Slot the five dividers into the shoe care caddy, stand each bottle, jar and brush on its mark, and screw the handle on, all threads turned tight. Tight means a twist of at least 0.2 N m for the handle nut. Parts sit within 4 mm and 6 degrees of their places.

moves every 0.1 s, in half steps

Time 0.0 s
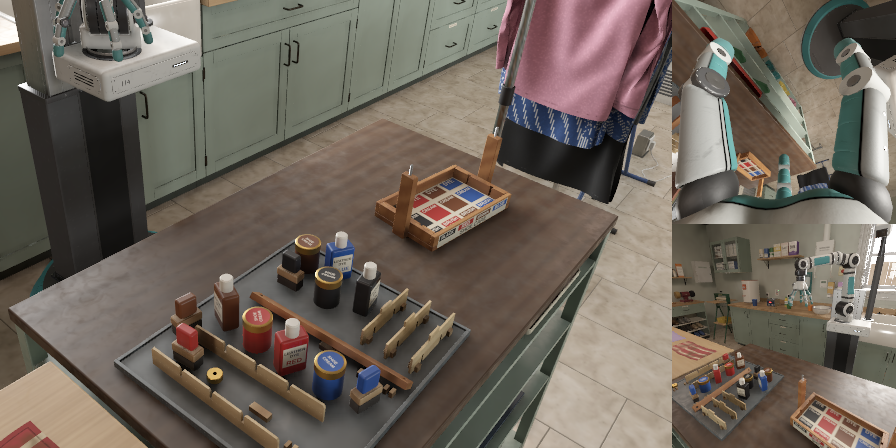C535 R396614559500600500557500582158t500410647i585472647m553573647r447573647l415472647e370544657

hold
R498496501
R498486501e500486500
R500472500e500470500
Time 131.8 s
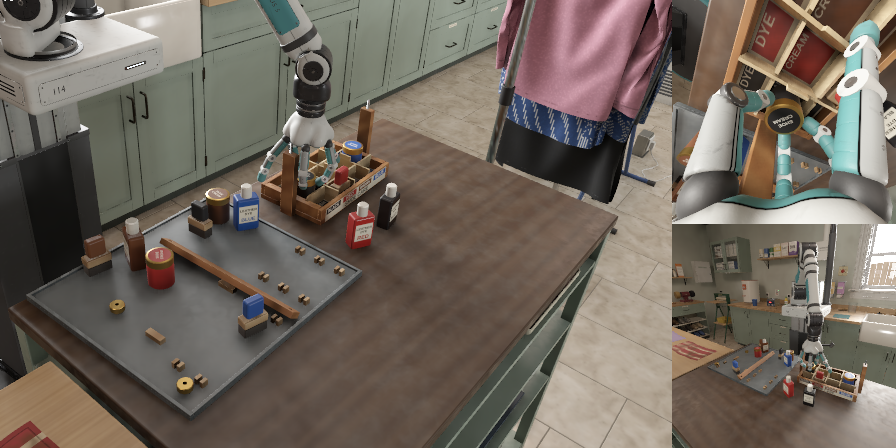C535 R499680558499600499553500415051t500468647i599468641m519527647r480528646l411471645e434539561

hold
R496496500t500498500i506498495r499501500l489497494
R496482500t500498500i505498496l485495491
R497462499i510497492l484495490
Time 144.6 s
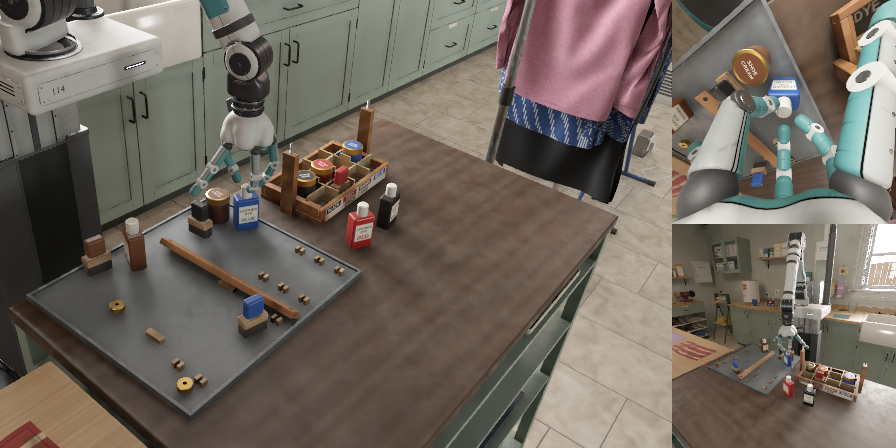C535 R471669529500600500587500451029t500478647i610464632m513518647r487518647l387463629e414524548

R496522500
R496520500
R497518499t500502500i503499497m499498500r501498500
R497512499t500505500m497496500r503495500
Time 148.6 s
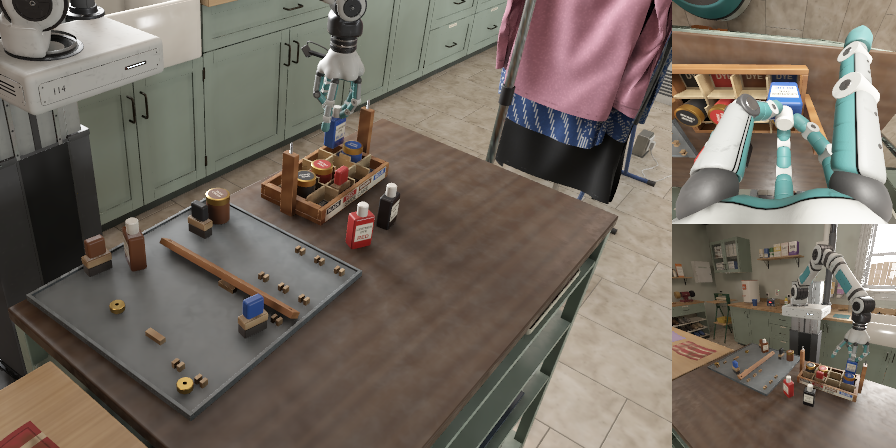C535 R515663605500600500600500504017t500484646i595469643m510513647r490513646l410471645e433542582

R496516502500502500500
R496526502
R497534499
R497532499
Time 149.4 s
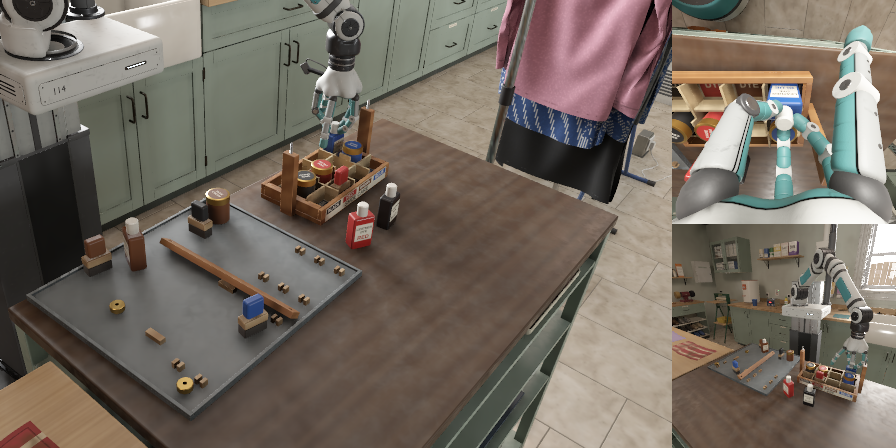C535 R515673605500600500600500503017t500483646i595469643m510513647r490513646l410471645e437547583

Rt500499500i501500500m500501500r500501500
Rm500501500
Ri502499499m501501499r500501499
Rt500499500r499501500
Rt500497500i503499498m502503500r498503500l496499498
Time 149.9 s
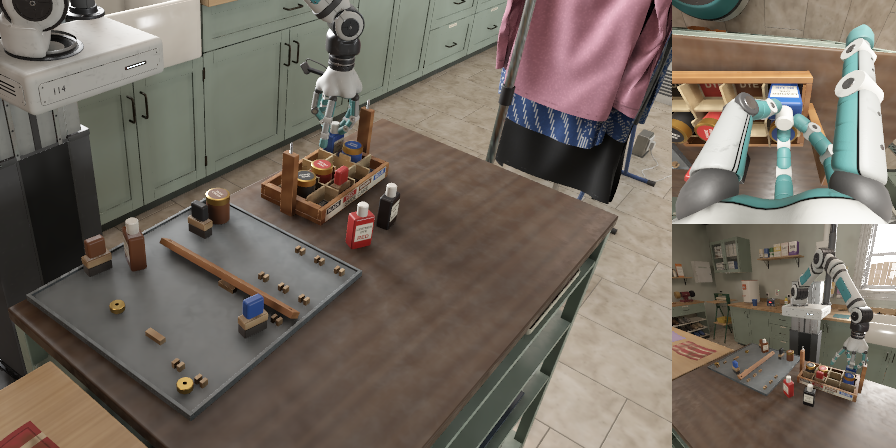C535 R515673605500600500600500503021t500482647i596469643m511515646r489514646l410471645e437547583

Rt500496499m502503500r497504500
Rt500497500i506498496r498503500l492497495
R497494499i506498496l488496492
R497480499i509497493l487496491
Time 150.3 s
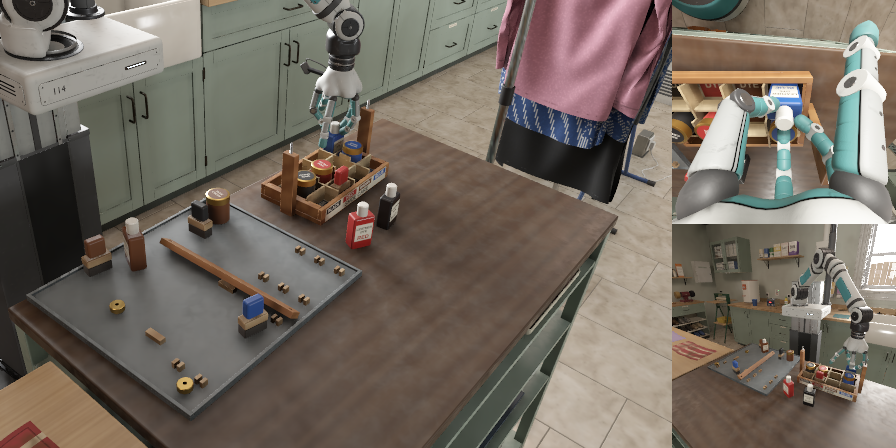C535 R515673605500600500600500503028t500478646i600468640m513518646r487518646l402468641e437547583

R497466497i506498495l488496491
R500450483i510497492l491497493
R505442459i510497492l494498495
R510446425501502502500l496499497
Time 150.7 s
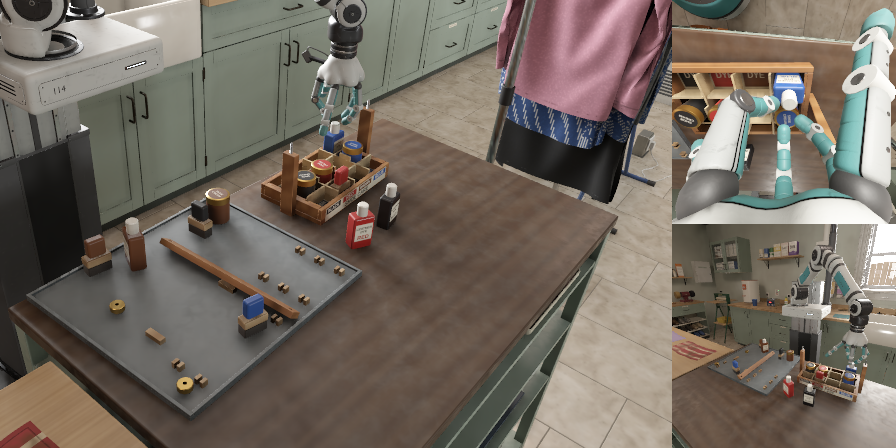C535 R516663601500600500600500503029t500478647i608465634m513518647r487518647l390464631e434542580

R514458397501504502500
R516470381500506500500i502499497
R517480377
R519488376498504501500i501499499
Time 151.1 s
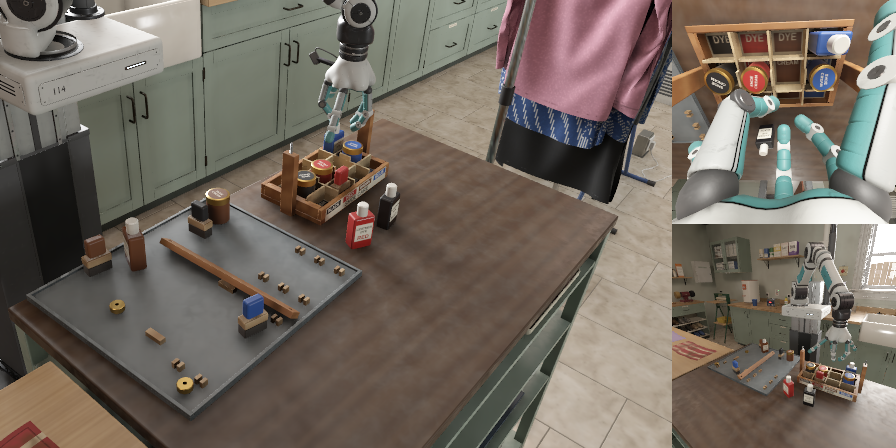C535 R520657577500600501600500500029t500478647i611464630m513518647r487518647l387464629e433539569

R519496376498506501500
R519504376
R516510375499504498500
R517516377499504498500
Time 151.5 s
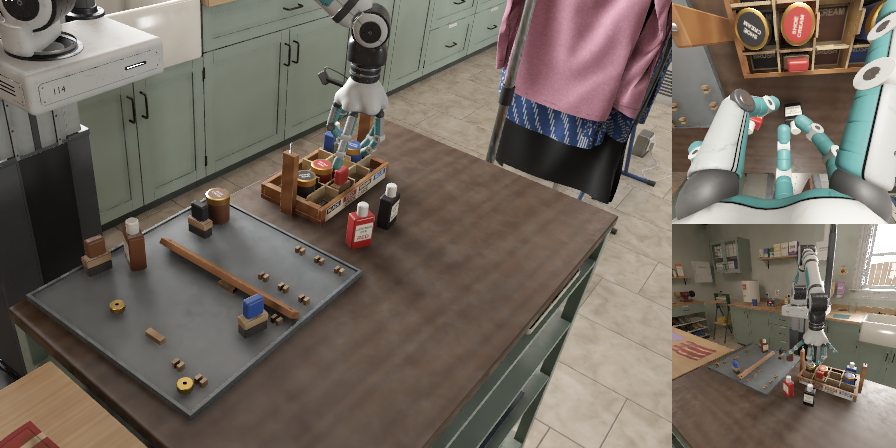C535 R525657549500600500600500497029t500478647i613463629m513518647r487518647l387464629e437543557

R516522381499504498500
R514530402498504501500
R510532425498504501500
R506530452
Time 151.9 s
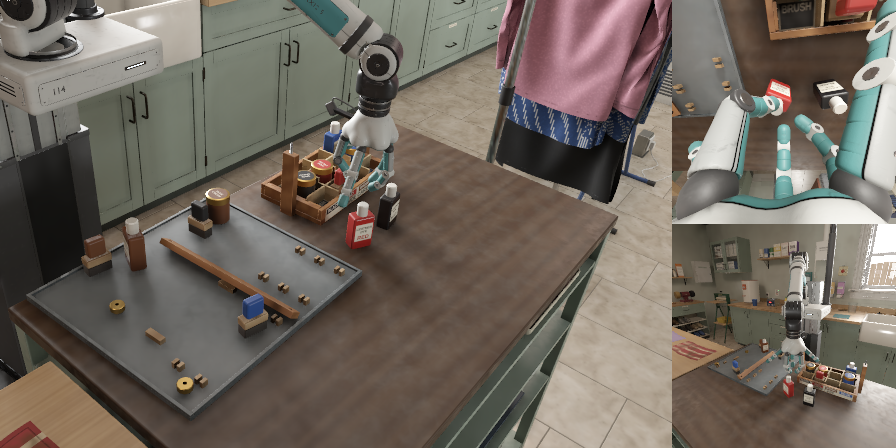C535 R529664527499600500600501494029t500478647i613463629m513518647r487518647l387464629e441553547

R500524474
R498516490
R498510496
hold
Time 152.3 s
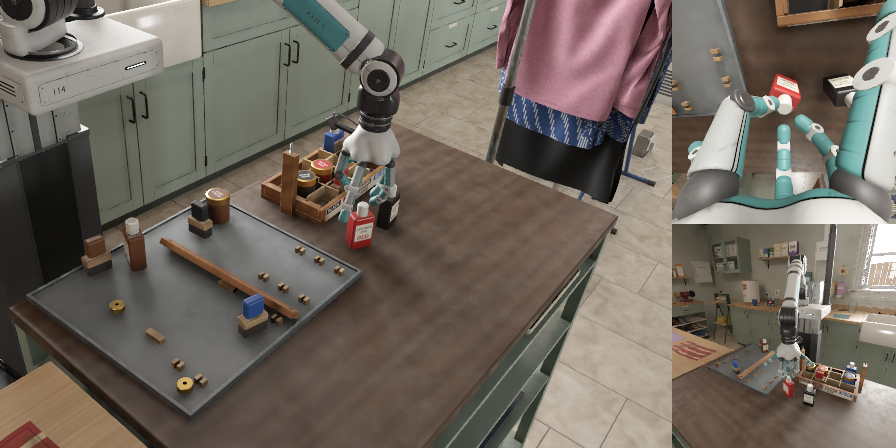C535 R529668524499600500600501493029t500478647i613463629m513518647r487518647l387464629e443556545

hold
R496498500
hold
hold
R496506500
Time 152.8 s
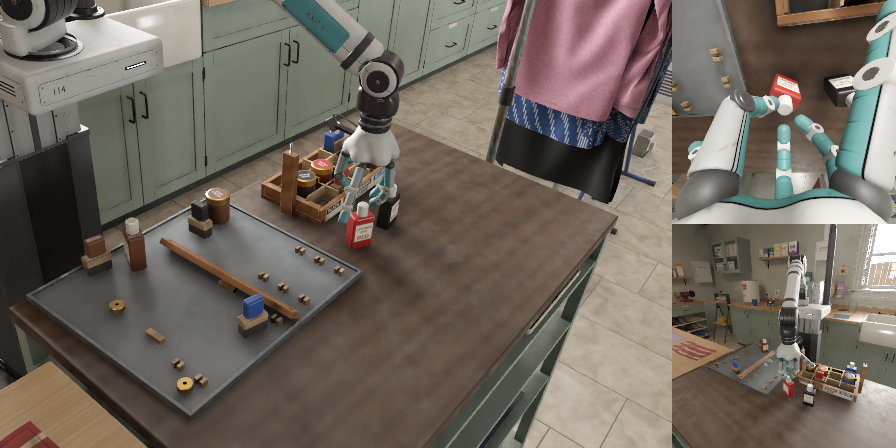C535 R529669524499600500600501493029t500478647i613463629m513518647r487518647l387464629e443556545

R496514502501500497500
R496520502
R497522499
R497522499
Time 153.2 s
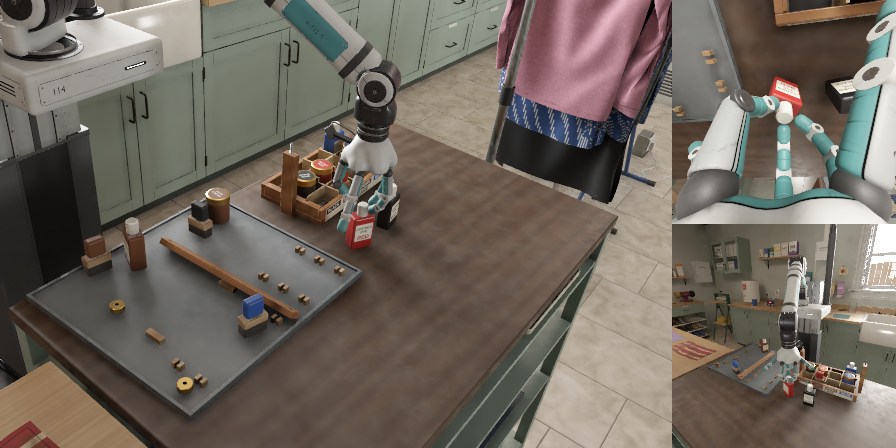C535 R529674524500600500600500493029t500478647i613463629m513518647r487518647l387464629e444558545

R497518499t500502500m499499500r501499500
R496510500t500505500m497496500r503496500
R496504500t500505500
Rt500505500m497496500r503496500
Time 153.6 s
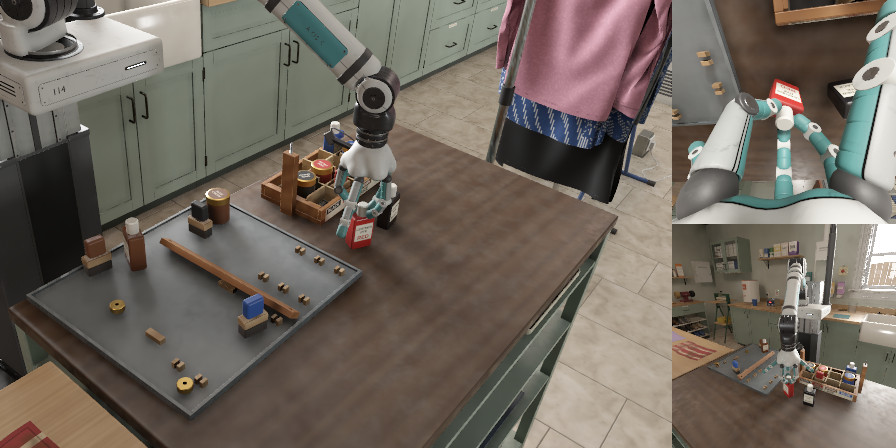C535 R529676524500600500600500493021t500482647i613463629m511515647r489515647l387464629e444560544

Rt500505500r503496500
Rt500501499m499499499r501499499
Rt500505497i499501501m497495497r503496497l501500501
R498496501t500510493i496502504m494491494r506492494l504501504
R496482502t500513493i494502505m493490494r507491494l507502506
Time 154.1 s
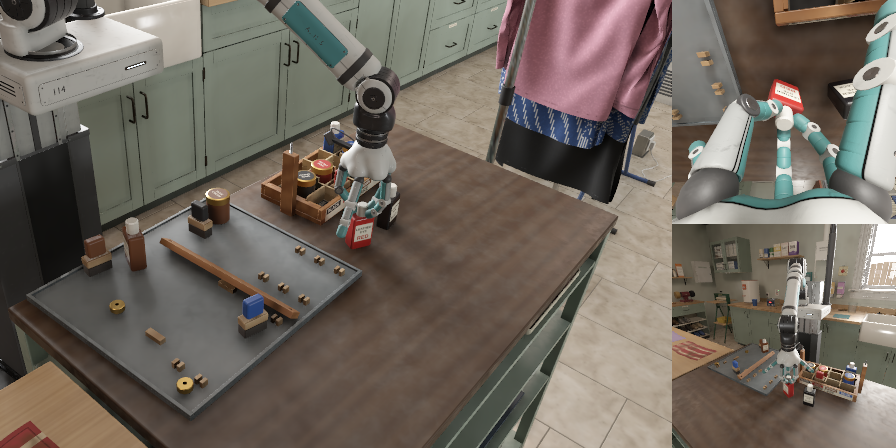C535 R529676524500600500600500493018t500484646i611464631m510514646r490514646l389464631e444560544

R494464507500498500500i494502505l507502506
R483438526500492500500i494502505l506502505
R468420550500486500500i494502505r507491494l506502505
R456418572500480500500i494502505m493491494l505502504
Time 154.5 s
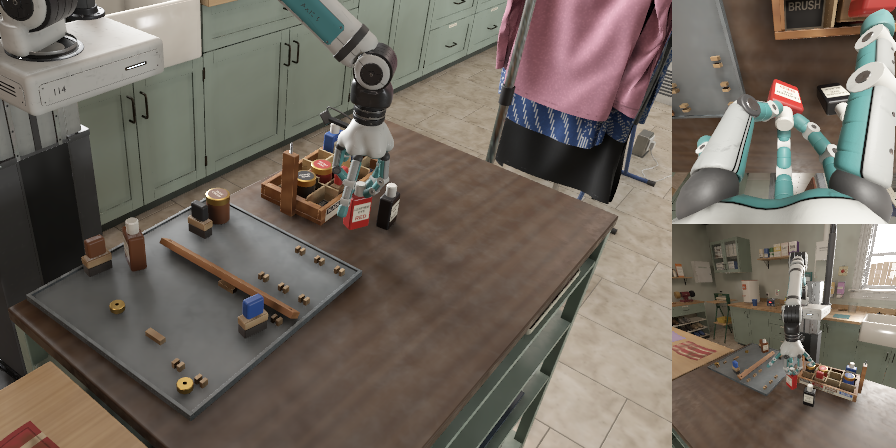C535 R526665530500600500600500499017t500484646i604466637m510514646r490514646l396466637e439549548

R447426586500476500500
R441438595500474500500
R439450600501474502500
R436464604501472502500
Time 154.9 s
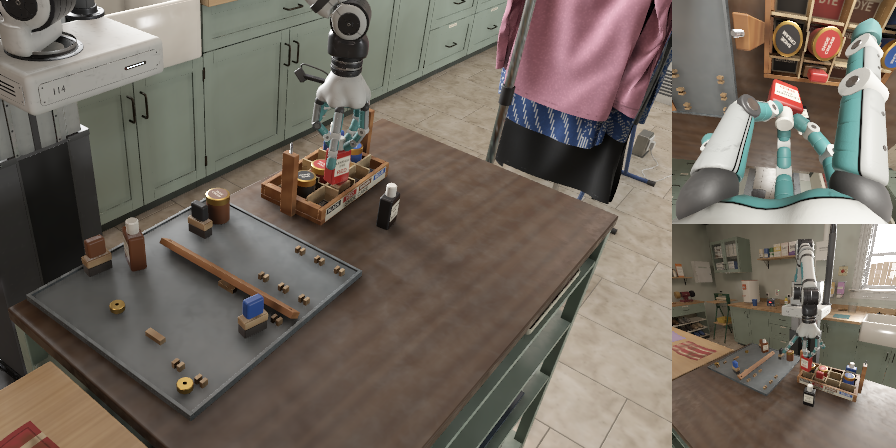C535 R514651550501600500598499518017t500484646i600468640m510514646r490514646l400468640e428533558

R435476606501470502500
R438496603501472502500
R443518594501476502500
R455538570503482501500
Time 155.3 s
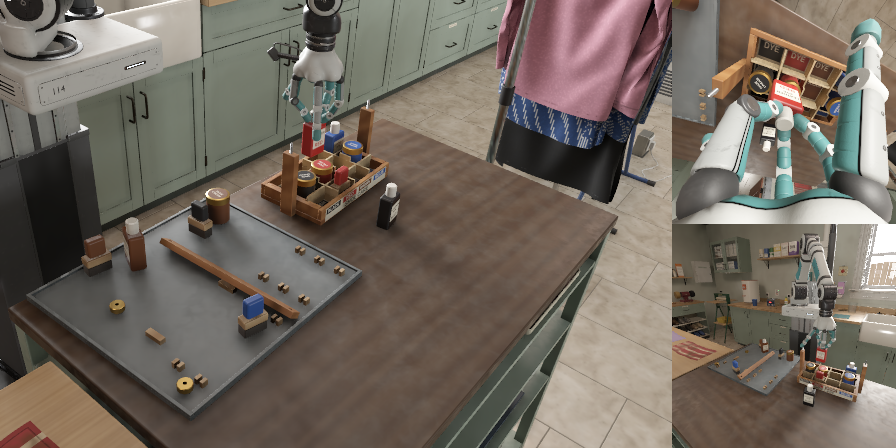C535 R501651572500600499593500538017t500484646i600468640m510514646r490514646l400468640e419526567

R471548544502486499500
R483544522
R490534508
R496520502
